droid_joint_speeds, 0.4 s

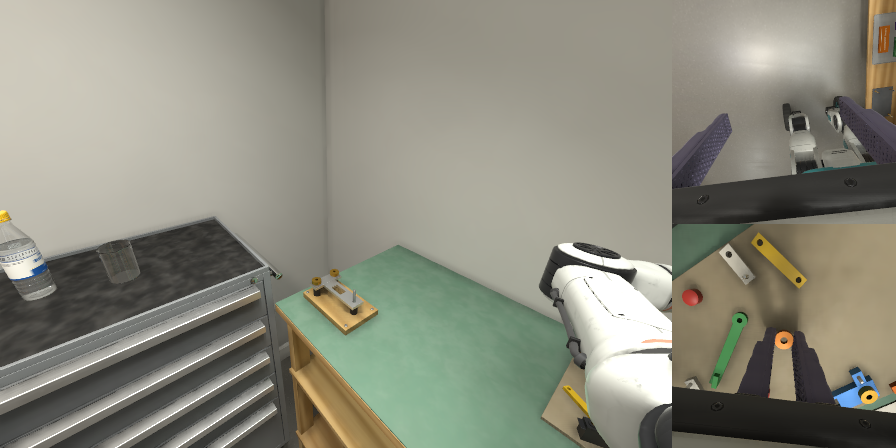R joints 69 62 112 77 99 85 -13, -57 -723 39, 0 0 -100, -77 63 0, 20. L joints 125 39 -99 102 -60 98 -117, 409 163 319, 0 0 -100, 0 -100 0, 128. Torso joints 408. Base. Head -40 25. Camera 141 -59 560, 70 -58 -42, -64 -77 0

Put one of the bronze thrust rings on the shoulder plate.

[0.03, -0.01, -0.10, 0.03, 0.01, 0.08, 0.00, 1.00, 0.00, 0.00, 0.00, 0.00, 0.00, 0.00, 0.00, 0.00, 0.000, 0.000, 0.000, 0.000, 0.00, 0.00]
